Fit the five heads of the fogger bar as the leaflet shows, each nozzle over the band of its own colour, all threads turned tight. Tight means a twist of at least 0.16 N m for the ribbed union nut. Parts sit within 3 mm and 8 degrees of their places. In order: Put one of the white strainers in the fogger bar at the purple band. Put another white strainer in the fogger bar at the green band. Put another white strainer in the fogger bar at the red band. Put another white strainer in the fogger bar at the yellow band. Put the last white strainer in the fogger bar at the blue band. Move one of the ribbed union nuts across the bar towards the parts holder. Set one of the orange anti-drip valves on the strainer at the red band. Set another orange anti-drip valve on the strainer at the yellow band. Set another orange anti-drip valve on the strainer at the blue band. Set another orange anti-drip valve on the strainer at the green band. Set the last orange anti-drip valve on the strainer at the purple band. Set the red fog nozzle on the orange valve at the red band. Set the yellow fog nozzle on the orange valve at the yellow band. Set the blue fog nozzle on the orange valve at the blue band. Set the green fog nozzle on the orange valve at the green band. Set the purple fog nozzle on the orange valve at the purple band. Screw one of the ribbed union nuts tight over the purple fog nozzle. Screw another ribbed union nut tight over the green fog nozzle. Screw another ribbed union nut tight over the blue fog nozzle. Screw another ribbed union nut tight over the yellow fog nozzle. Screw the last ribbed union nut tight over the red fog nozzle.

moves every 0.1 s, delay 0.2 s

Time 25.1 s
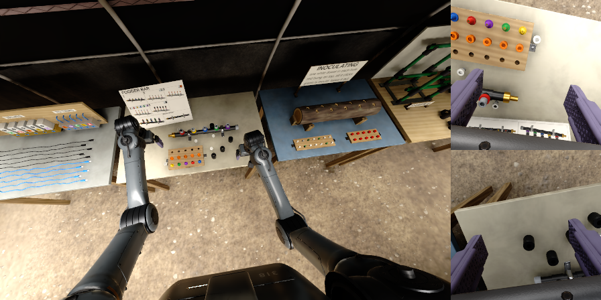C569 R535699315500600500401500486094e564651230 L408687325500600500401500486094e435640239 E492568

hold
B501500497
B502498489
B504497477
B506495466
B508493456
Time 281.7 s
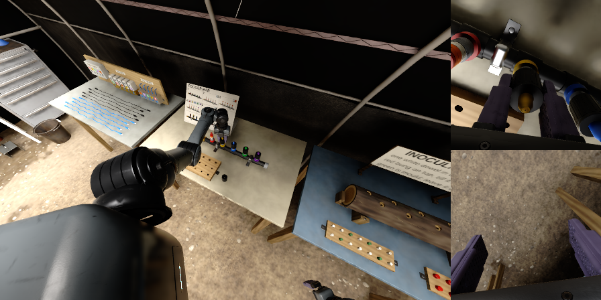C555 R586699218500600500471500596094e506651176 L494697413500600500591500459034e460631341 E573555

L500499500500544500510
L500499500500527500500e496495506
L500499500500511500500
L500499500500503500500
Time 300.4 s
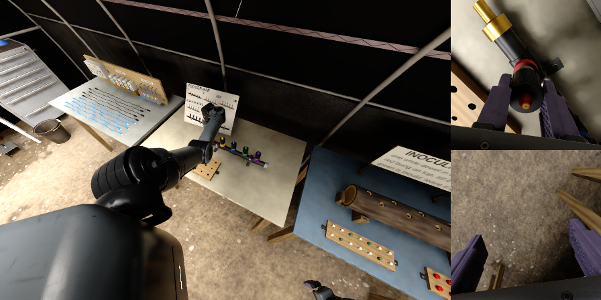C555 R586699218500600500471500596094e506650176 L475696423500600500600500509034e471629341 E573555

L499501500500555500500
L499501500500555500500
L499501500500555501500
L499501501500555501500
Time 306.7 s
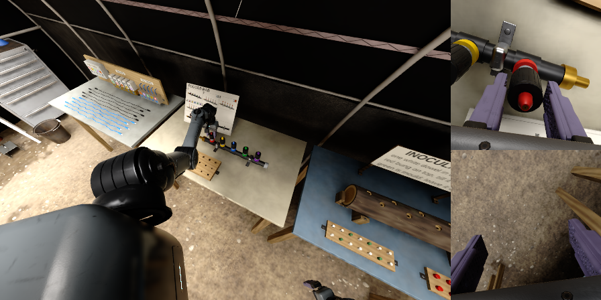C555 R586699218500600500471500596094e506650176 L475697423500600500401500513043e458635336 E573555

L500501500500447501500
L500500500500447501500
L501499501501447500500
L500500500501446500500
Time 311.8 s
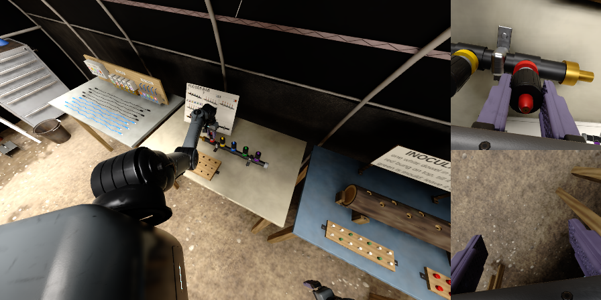C555 R586699218500600500471500596094e506650176 L475697422500600499423500564034e456633339 E573555

L500500502501555500500
L501500502500555500500
L501500501500555500500
L501500501501554500500
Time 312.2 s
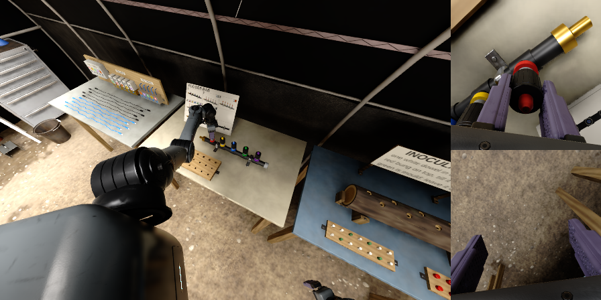C555 R586699218500600500471500596094e506650176 L475697423500600499496501600034e452627346 E573555

L501500501500554500500
L501500501500554500500
L501500501500554500500e494489508
L500500500500554500500
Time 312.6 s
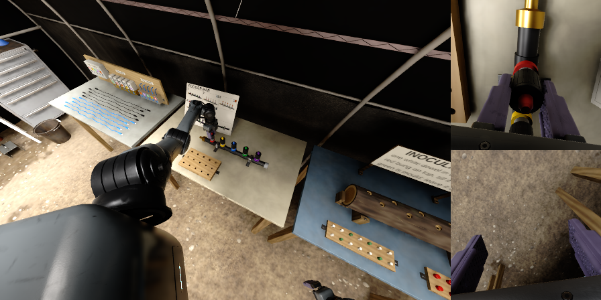C555 R586699218500600500471500596094e506650176 L475697423500600500571500570034e448620352 E573555

L500500500500554500500
L500500500500554500500
L500500500500554500500
L500500500500553500500e499492505
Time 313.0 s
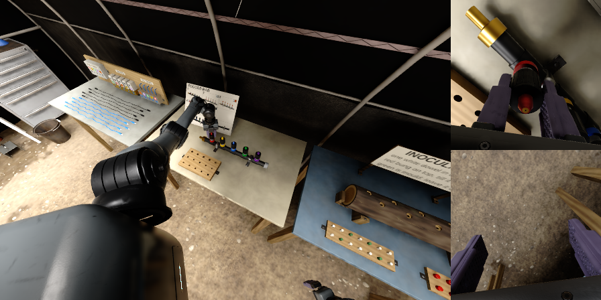C555 R586699218500600500471500596094e506650176 L475697423500600500600500494034e446615355 E573555

L500500500500550500500
L500500500500544500510
L499500500500527500509
L499500500500512500500
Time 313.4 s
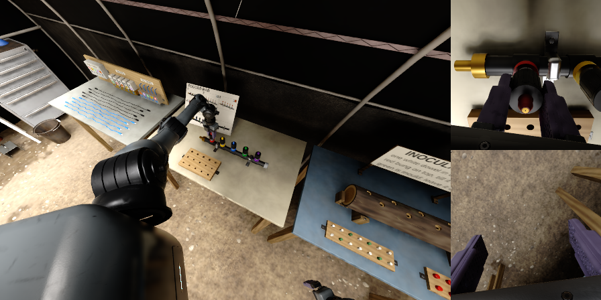C555 R586699218500600500471500596094e506651176 L475697423500600500568500427034e445611357 E573555

hold
hold
hold
hold
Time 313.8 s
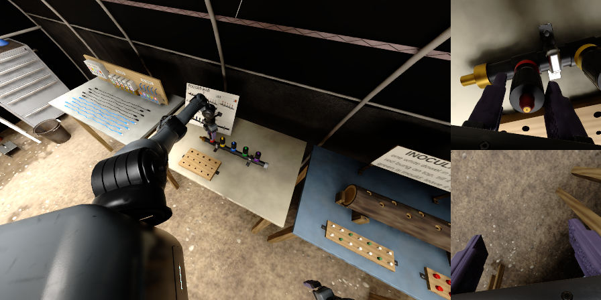C555 R586699218500600500471500596094e506650176 L475697423500600500560500420043e445611358 E573555

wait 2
L500500500500481500500
L500500500500461500500e502508496
L500500500500452500500
L500500500500448500500
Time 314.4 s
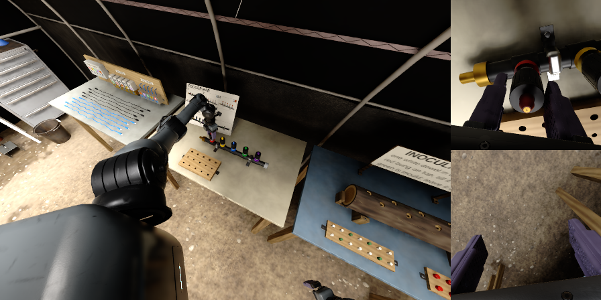C555 R586699218500600500471500596094e506651176 L475697423500600500575500434043e445612357 E573555

L500499501500446500500
L500500500500446500500e504512492
L501500500500446500500
L500501499500446500500
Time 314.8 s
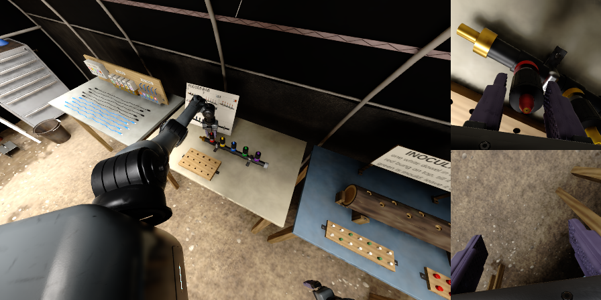C555 R586699218500600500471500596094e506650176 L475697423500600500600500508043e447616354 E573555

L500500500500446501500
L500500500500446501500e507514489
L500500500500447500500
L500501500500447500500
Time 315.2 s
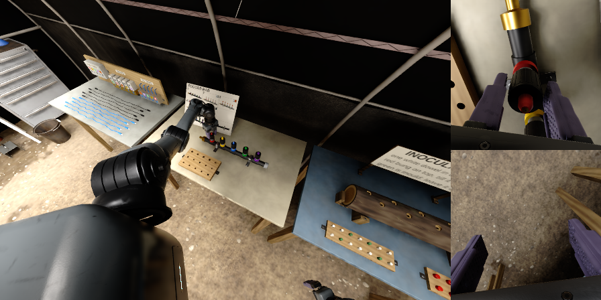C555 R586699218500600500471500596094e506650176 L475697423500600500560500580043e449622350 E573555

L500500500500446500500
L500500500500446500500
L500501500500446501500
L500500500500447501500
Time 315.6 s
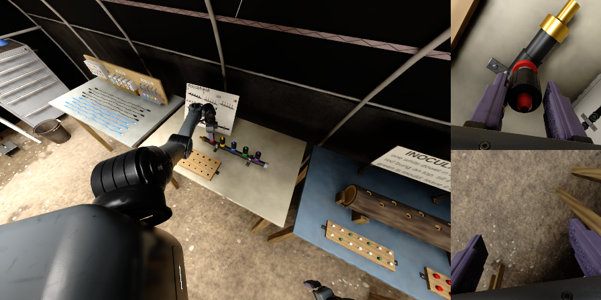C555 R586699218500600500471500596094e506651176 L475697423501600500481501598043e453628345 E573555

L500500500501447500500
L500500500501446500500
L500500500500446501500
L500500500500447501500
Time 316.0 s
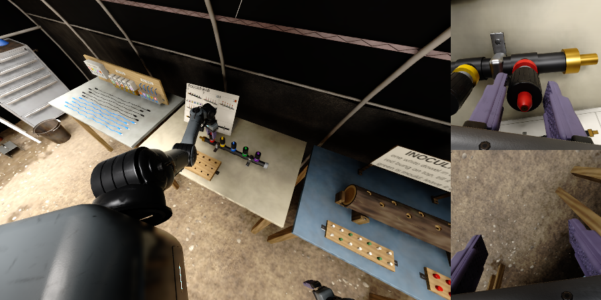C555 R586699218500600500471500596094e506651176 L475697423500600500415500552043e457634338 E573555

L500500500500447500500
L500500500500447500500
L501500500501447501500
L500500501501446501500
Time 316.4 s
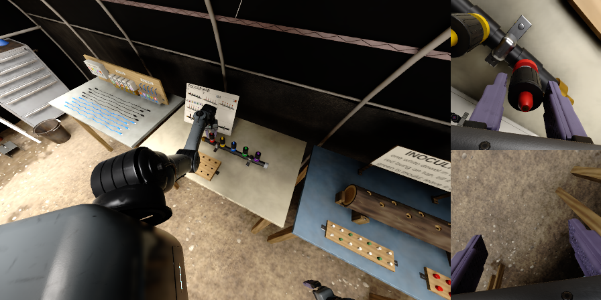C555 R586699218500600500471500596094e506651176 L475697423500600499404500472043e460636334 E573555

L500500500500446500500
L500500500500447500500
L500500500500447500500
L500500500500446500500
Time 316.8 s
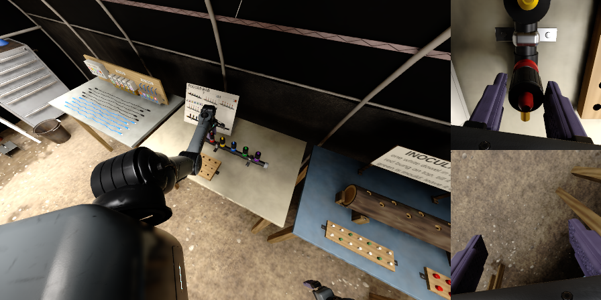C555 R586699218500600500471500596094e506651176 L475697423500600500456500410043e462637334 E573555

L500500501500446501500
L500500501500447501500
L500500500500447500500
L500500500500447500500e508495506
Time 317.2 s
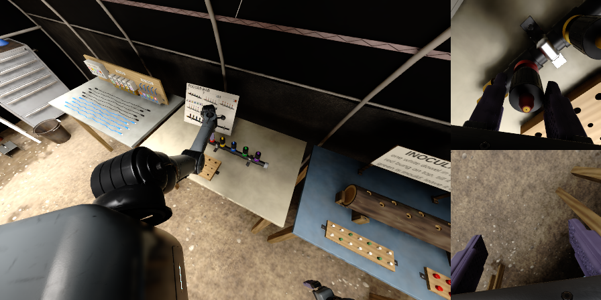C555 R586699218500600500471500596094e506651176 L475697423500600500537500407043e465635336 E573555

L499500500500446501500
L499500500500446501500
L501499500500447500500
L501499500500447500500
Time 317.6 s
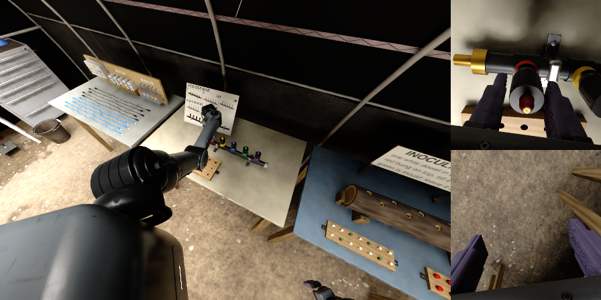C555 R585699218500600500471500596094e506651176 L475697423500600500594500465043e470631339 E573555

L500500500500450501500e513485510
L500500500500457501495
L500500500500473500500
L500500500499489500500
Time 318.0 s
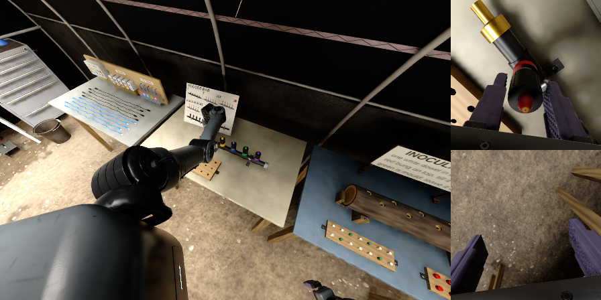C555 R586699218500600500471500596094e506650176 L475697423500600500591500542043e476625344 E573555

hold
L500500500500500500500
L500500500501500500495
hold
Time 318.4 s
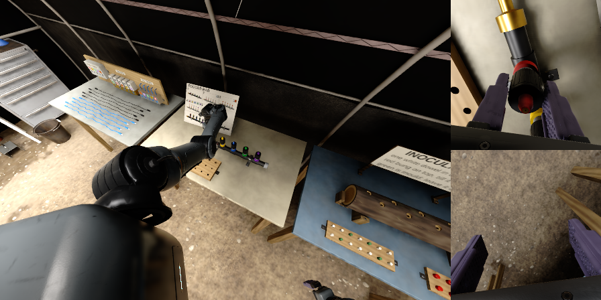C555 R586699218500600500471500596094e506651176 L475697423500600500582500557038e476623345 E573555

L500500500500500500495
hold
L500500500500500500495
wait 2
L500500500500513500500
L500500500500528500500
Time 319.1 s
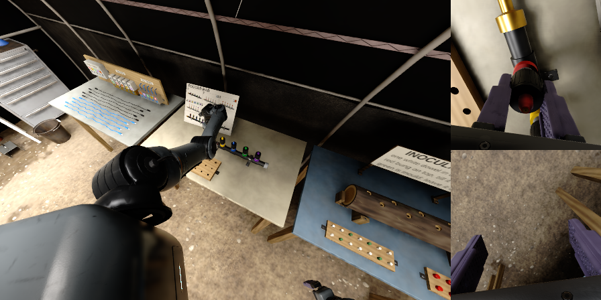C555 R586699218500600500471500596094e506651176 L475697423500600500582500558034e476624344 E573555

L500500500500541500500e488514491
L500500500500550500500
L500500500500554500500
L500500500500554500500
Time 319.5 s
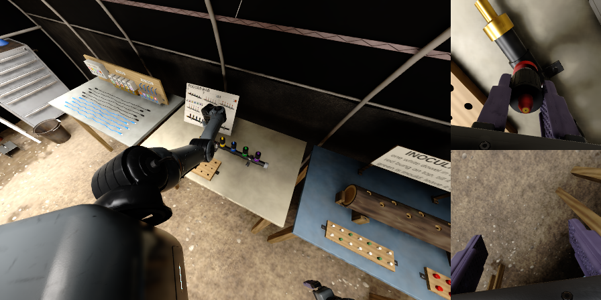C555 R586699218500600500471500596094e506651176 L475697423500600500599500513034e472629341 E573555

L499500500500554500500
L499500500500555501500
L499500500500554501500
L499500500500554500500
